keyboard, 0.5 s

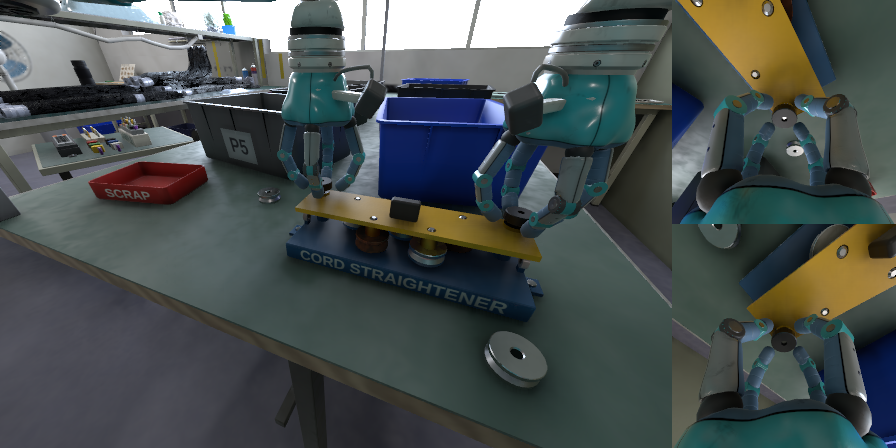R 195 131 227, 0 100 0, 20 0 98, 36, tips 0 -25 123, 24 0 123, 0 25 123, -25 0 123. L -19 131 313, 1 100 0, -17 1 -99, 36, tips 0 25 123, 24 0 123, 0 -25 123, -25 0 123. Base. Head 22 32. Camera 211, 0 54 84, 100 0 0

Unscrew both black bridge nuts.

R> e12 x1 L> e12
